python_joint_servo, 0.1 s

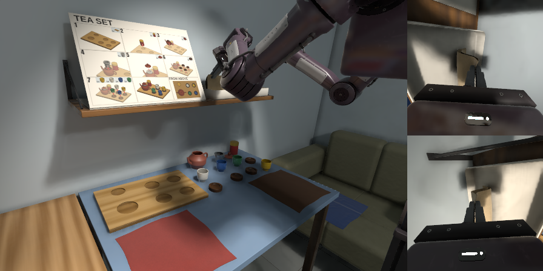R joints 31 10 -10 95 -29 -75 -49, 691 -174 452, 73 1 -68, -68 -1 -73, 2. L joints 45 8 -39 86 -21 -78 -30, 689 20 452, 74 0 -68, 68 0 74, 2. Torso joints 930. Base. Camera -109 695 502, 74 -59 -31, -61 -79 5
right.servo_j([0.539, 0.177, -0.177, 1.664, -0.511, -1.313, -0.864])
right.gripper.move(0.002)
left.servo_j([0.782, 0.137, -0.677, 1.500, -0.370, -1.363, -0.519])
left.gripper.move(0.002)
torso.move(0.930)
base.move(0.000, 0.000, 0.000)

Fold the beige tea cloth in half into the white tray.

right.servo_j([0.498, 0.171, -0.162, 1.695, -0.524, -1.324, -0.860])
right.gripper.move(0.000)
left.servo_j([0.750, 0.145, -0.680, 1.530, -0.374, -1.380, -0.513])
left.gripper.move(0.000)
